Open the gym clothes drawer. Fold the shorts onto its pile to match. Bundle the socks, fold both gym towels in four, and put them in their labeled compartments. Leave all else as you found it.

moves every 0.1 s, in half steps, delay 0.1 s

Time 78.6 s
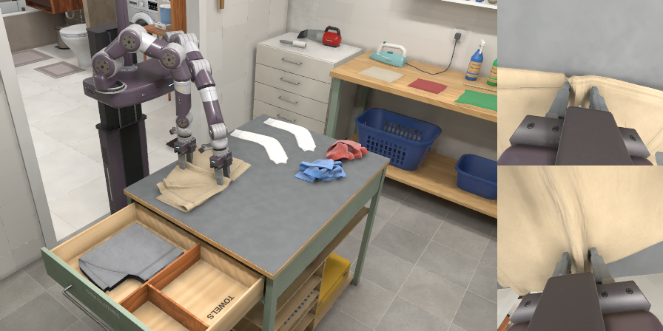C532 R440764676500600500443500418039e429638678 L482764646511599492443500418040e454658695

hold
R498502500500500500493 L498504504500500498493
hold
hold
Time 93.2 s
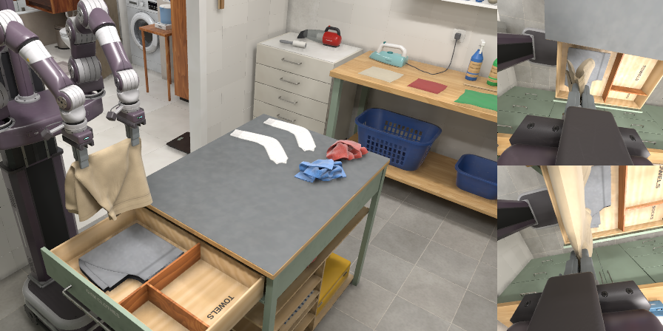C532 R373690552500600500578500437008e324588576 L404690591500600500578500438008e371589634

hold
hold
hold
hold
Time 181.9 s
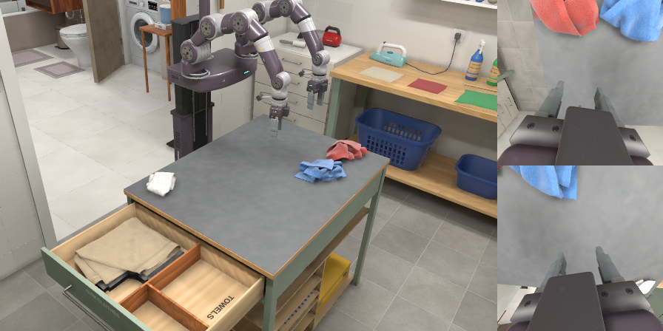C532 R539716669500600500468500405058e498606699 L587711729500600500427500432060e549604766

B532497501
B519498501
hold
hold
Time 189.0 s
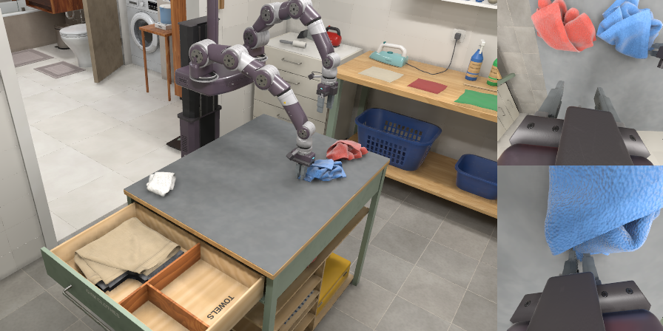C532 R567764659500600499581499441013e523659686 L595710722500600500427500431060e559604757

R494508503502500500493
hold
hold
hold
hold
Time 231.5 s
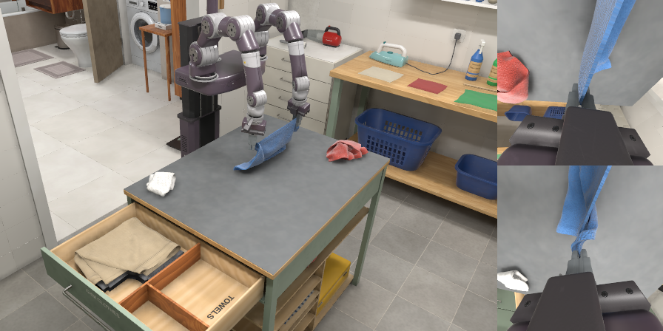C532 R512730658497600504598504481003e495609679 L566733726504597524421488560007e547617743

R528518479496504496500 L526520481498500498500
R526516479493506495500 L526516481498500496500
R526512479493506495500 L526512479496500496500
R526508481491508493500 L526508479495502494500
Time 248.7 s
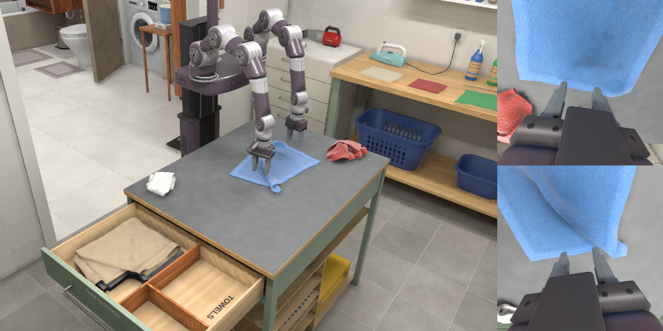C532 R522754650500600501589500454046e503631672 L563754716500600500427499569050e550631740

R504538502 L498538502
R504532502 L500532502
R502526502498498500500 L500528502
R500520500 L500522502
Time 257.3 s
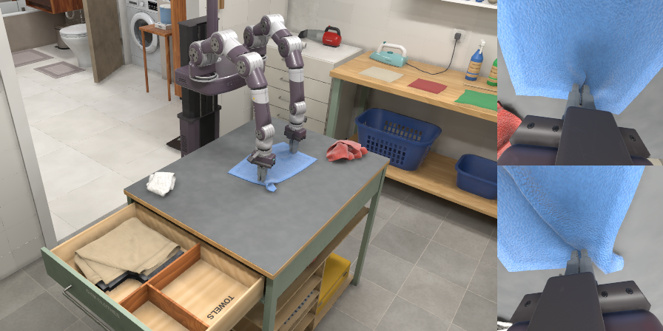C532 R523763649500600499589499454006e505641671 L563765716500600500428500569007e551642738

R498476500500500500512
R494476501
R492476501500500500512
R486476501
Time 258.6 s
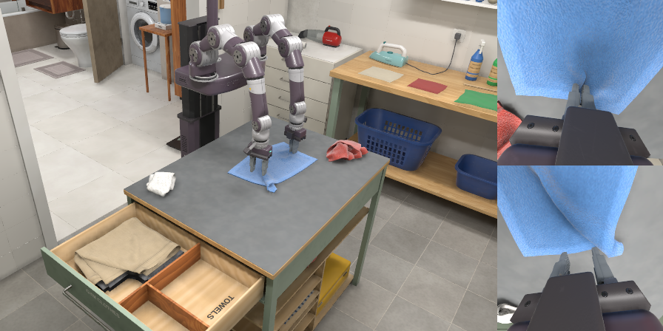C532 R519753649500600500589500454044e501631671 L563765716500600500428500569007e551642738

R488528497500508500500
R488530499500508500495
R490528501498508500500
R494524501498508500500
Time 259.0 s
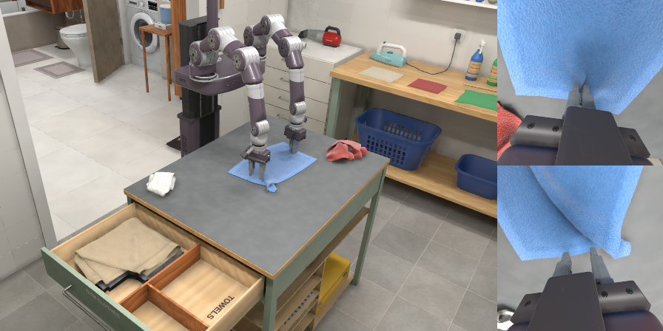C532 R517758648500600500587500450037e501636669 L563765716500600500428500569007e551642738

R498520500500506500500
R500518500
R500514500
R500512502
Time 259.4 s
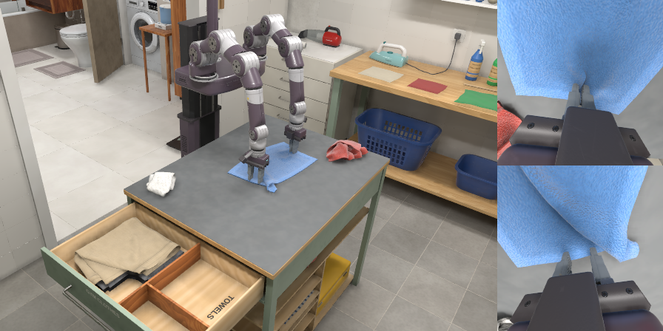C532 R517763648500600500584500446037e501641669 L563765716500600500428500569007e551642738

R504506502
R504504504
hold
hold
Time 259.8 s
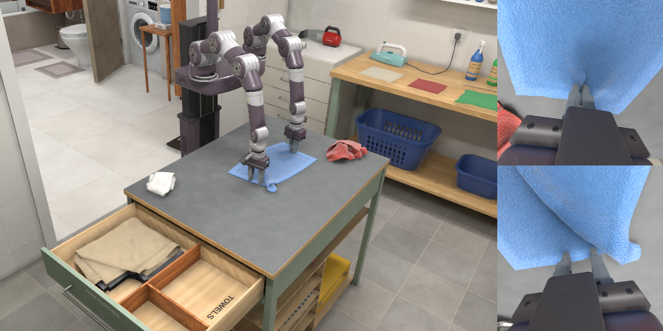C532 R517765648500600500584500446037e501642669 L563765716500600500428500569007e551642738

hold
R500502502500500500494
hold
hold
hold
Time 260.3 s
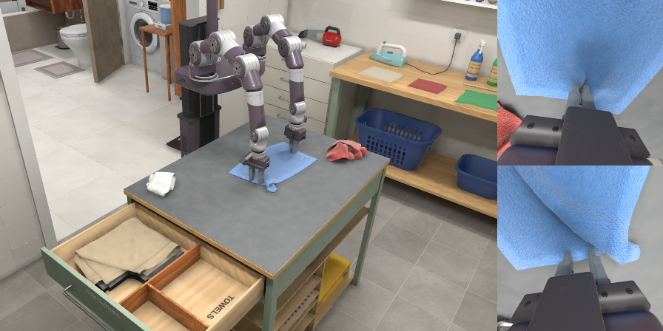C532 R517765648500600500584500446031e501642669 L563765716500600500428500569007e551642738

R500504504500500500494
hold
hold
hold
R498502504500500500494
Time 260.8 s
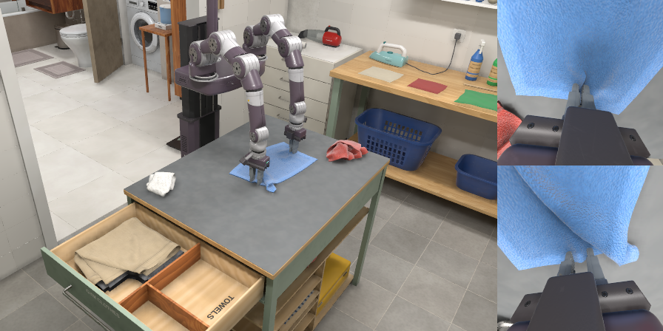C532 R517765648500600500584500446026e501642669 L563765716500600500428500569007e551642738

hold
R498504504
hold
R498504504500500500493
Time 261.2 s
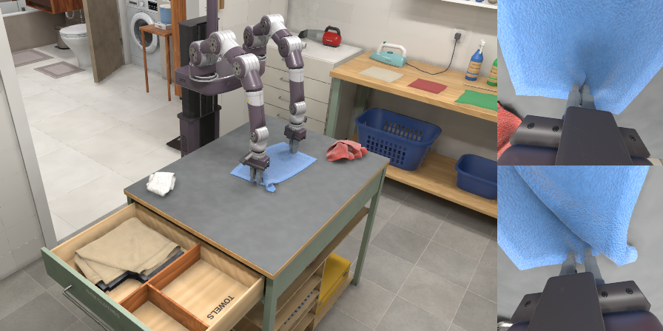C532 R517765648500600500584500446020e501642669 L563765716500600500428500569007e551642738

hold
hold
hold
R498504504500500500493
R498504504500500500493
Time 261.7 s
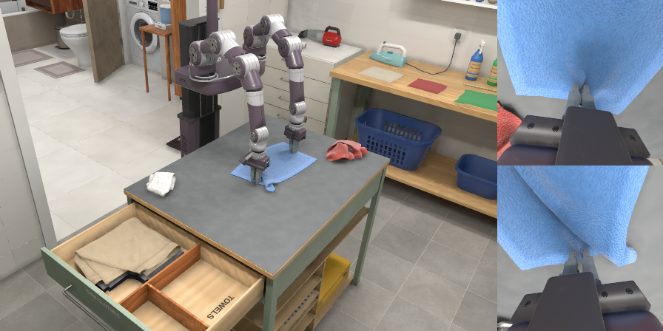C532 R517765648500600500584500446013e501642669 L563765716500600500428500569007e551642738

hold
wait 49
R498498502 L498498502
R498490502 L498492502
R498482500 L500482500500498500500
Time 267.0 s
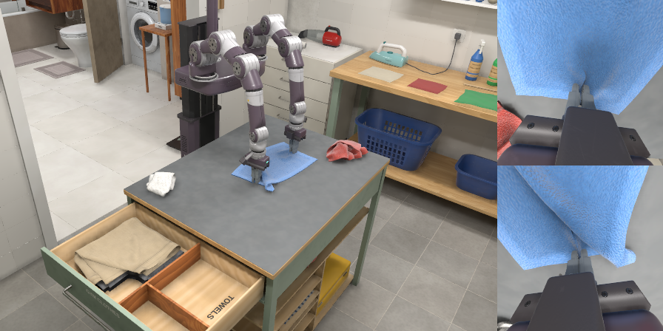C532 R517764648501600500584499446005e501642669 L563764716500600500428500569007e551642738

R498472500 L500472500
R496466498500502500500 L500466498
R496464498 L500464498
R496462496500502500500 L502462498498498500500
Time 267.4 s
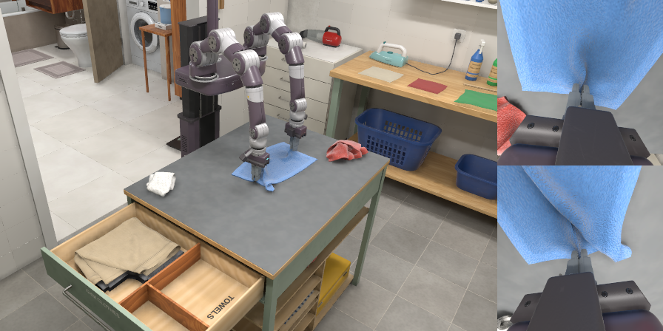C532 R517760647501600500584500446005e500637669 L563760716500600500427500568007e550637739

R497460494 L504460496
R497458492500504502500 L504460496500498500500
R495456492 L504458496502496500500
R495454492500504500500 L503454494
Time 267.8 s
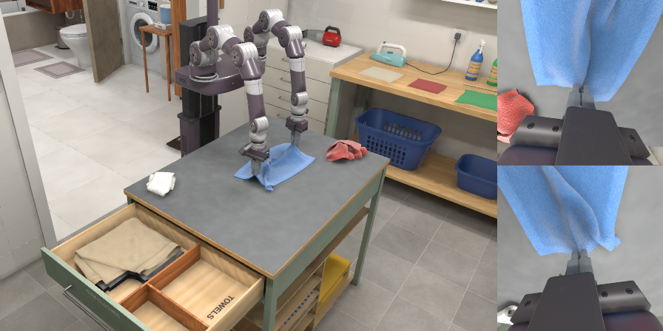C532 R516751646500600500583500444005e499630669 L564752714500600500426500567007e550630740

R495452492500504500500 L505450491500496500500
R495448488500504500500 L507448491
R493446487500504500500 L507446489500496500500
R493442485500504500500 L509444487
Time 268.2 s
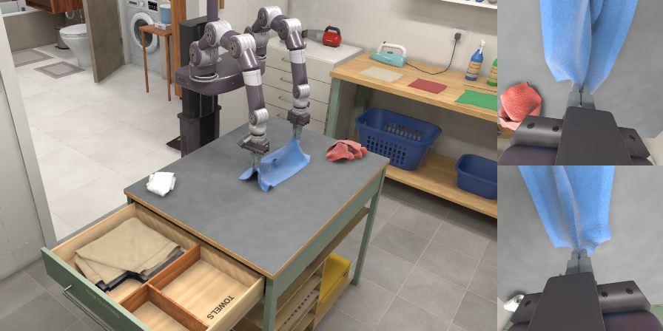C532 R515742643500600500581500442005e496622670 L565741712500600500424500565007e548622742

R493440485500504500500 L509440487500496500500
R493438485500504500500 L511438487
R493440485500504502500 L509440487500496500500
R495450486500504502500 L507450489
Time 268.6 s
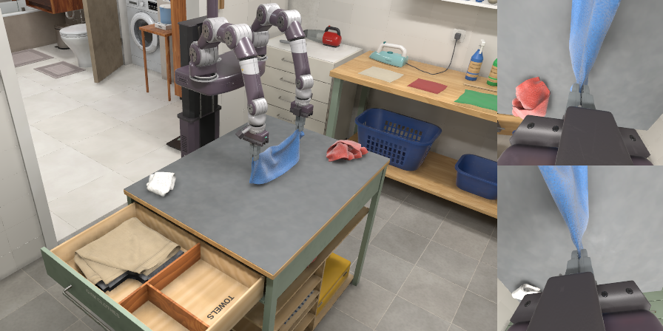C532 R514729640501600500580499440005e492613672 L567729709501600500423501564006e547614744

R495464490 L505464493
R498482496500502500500 L504482498
R500492500
hold
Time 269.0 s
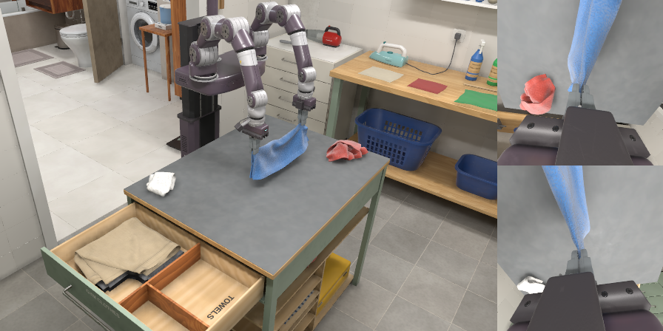C532 R513722637500600500579500438005e490608673 L568721707501600500422501563006e546610746

hold
hold
hold
hold
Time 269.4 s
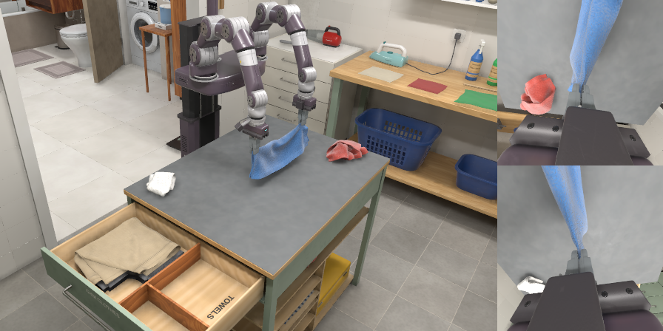C532 R513721637500600500578500438005e490608673 L569722707501600500422500563006e546610746

hold
hold
hold
hold
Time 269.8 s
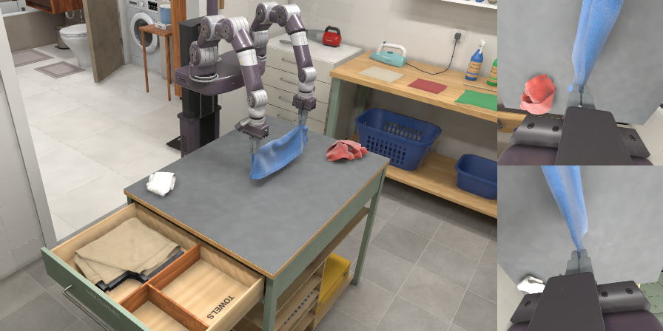C532 R513722637500600500578500438005e490608673 L568722707501600500422500563006e546610746

hold
hold
hold
hold
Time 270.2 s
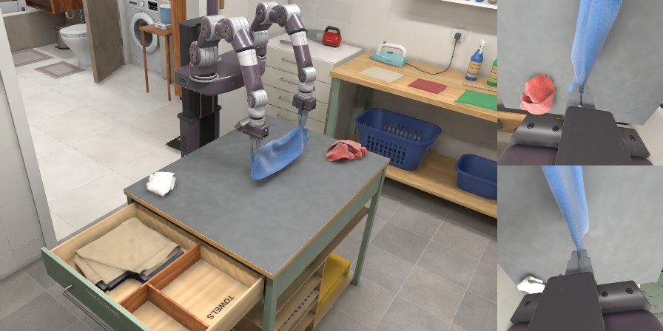C532 R513722637500600500578500438005e490608673 L568722707501600500422500563006e546610746

hold
hold
hold
hold
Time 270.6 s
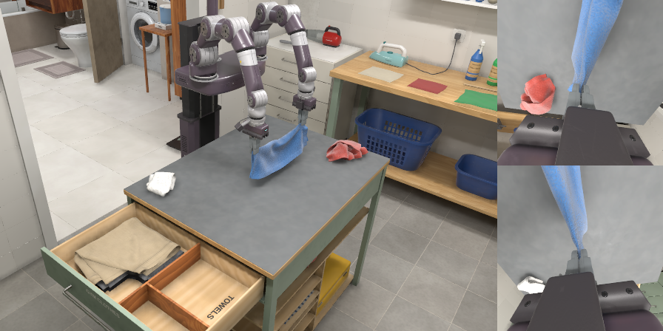C532 R513722637500600500578500438005e490608673 L568722707501600500422500563006e546610746

hold
hold
hold
hold
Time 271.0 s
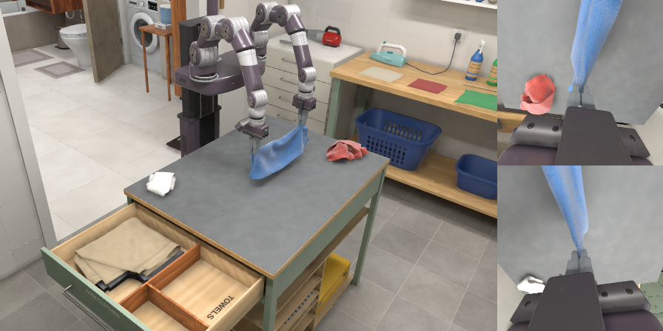C532 R513722637500600500578500438005e490608673 L568722707501600500422500563006e546610746

hold
hold
hold
hold
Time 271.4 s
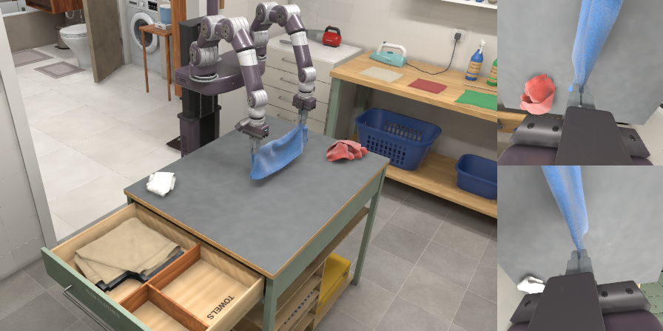C532 R513722637500600500578500438005e490608673 L568722707501600500422500563006e546610746

hold
hold
hold
hold
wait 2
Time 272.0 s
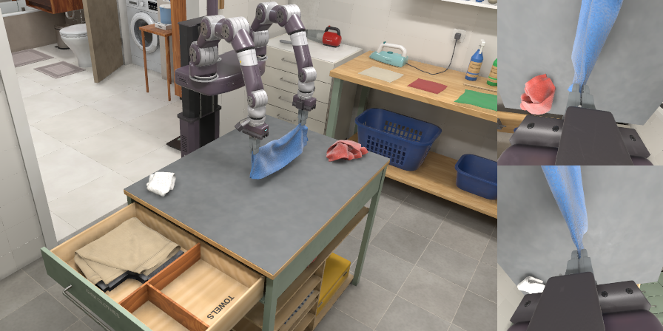C532 R513722637500600500578500438005e490608673 L568722707501600500422500563006e546610745

hold
R498504502 L500504502
R496512500498500498500 L500512504498500498500
R496522500494500497500 L501522506494500497500
R494526501493500495500 L499528506494500497500
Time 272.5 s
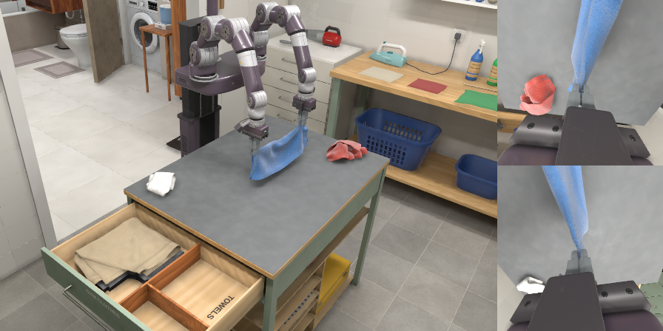C532 R513723637500600499578499438005e490609673 L569723707501600499422501563006e546611745

R494528503494500497500 L497528506494500497500
R492526505494500497500 L495528507494500497500
R491528509494500497500 L491528509492500497500
R485528513494500497500 L487528513494500497500
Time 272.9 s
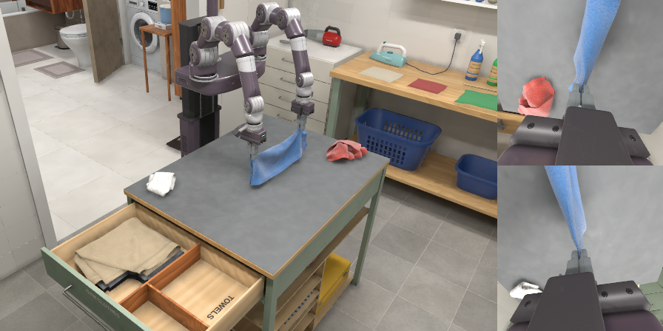C532 R511729637503600495578494438005e490612671 L568729708503600495422506562006e547614745

R483526516494500497500 L483526516494500497500
R481526516494500497500 L480528518494500497500
R481526516494502497500 L479526516494500497500
R480526518494502497500 L480528518494500499500
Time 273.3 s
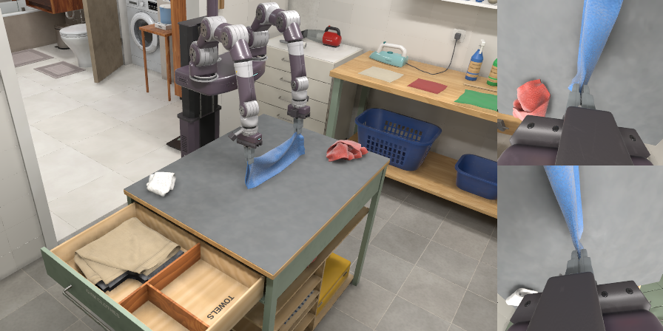C532 R508736639505599491578490439005e490615671 L565735710506599490422511562006e546616744

R480526518494500497500 L482528518494500499500
R480526518492500497500 L482528518494500497500
R478528518492500497500 L478528518492500497500
R478528518494500497500 L476528518492500497500
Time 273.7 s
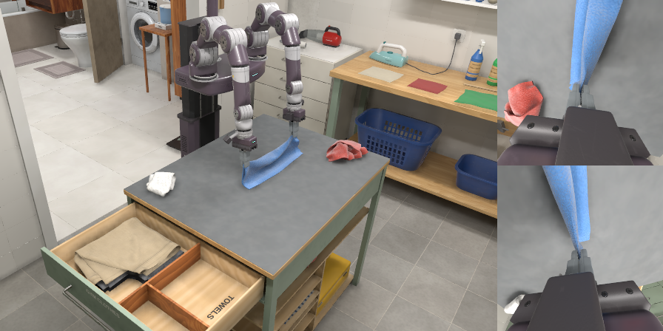C532 R504742642508599486578485439005e488619670 L561742713507599486423514562006e545620744

R478526518494500497500e495514494 L476528518494500499500e487526507
R476526520494500499500 L476528520494500499495e488526505
R476526520492500499500 L476526520492500499500
R478524518492500497500 L476524520492500497500
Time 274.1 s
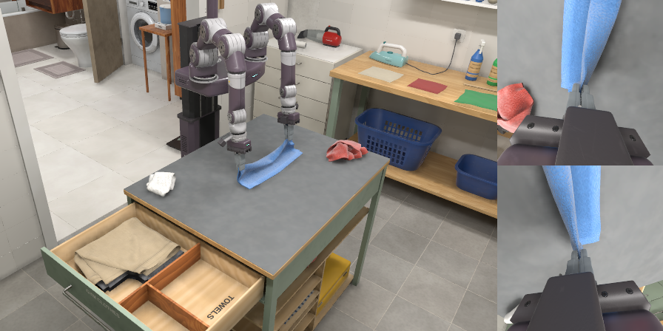C532 R499748646510598482577481439005e487623669 L556748717509598482423519561006e543625744

R478524520494500497500 L476526518494500497500
R478522518494500497500 L478524518494500499500
R478520518494500499500 L480520518494500499500
R478520518494500499500 L480520518494500499500
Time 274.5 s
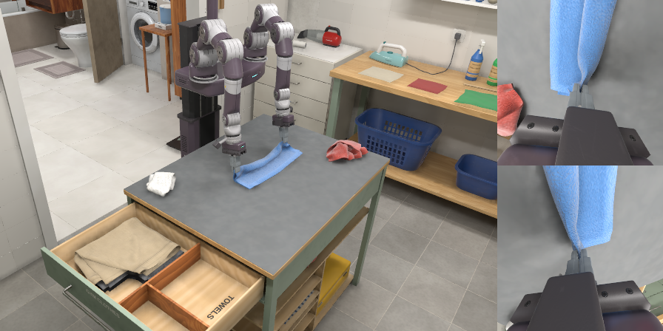C532 R495753649512597477577477441005e485628668 L551754720511597477423523560004e541629744

R479518516494500499500 L480520518494500499500
R479518516494500499500 L480518518494500499500
R479516516494500501500 L480516518494500499500
R477516516494500501500e500524478 L482516518494500499500e494512501
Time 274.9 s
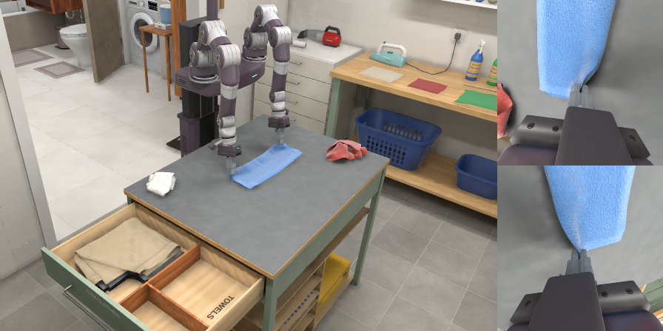C532 R490758652513596473577473442005e484633667 L547758724512596473423526559004e539633743

R479514516494502499500 L482516520494500499500
R481514514494502499500 L484514518494500499500
R483510512 L485512515494500499500
R487504509496500500500 L489506511
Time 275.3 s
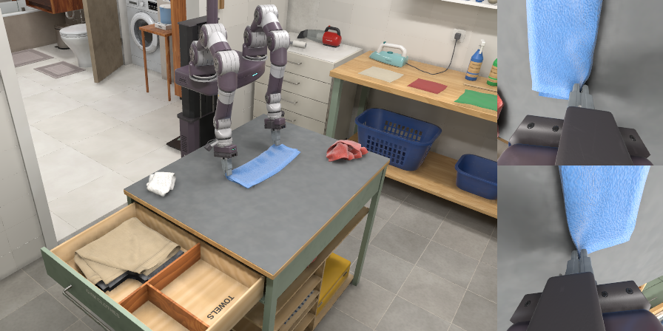C532 R486762655513594470576471442005e483638664 L543762727512594470424529558004e537638743

hold
R498500504
hold
hold
R498498504500500500504 L498500504500500502510
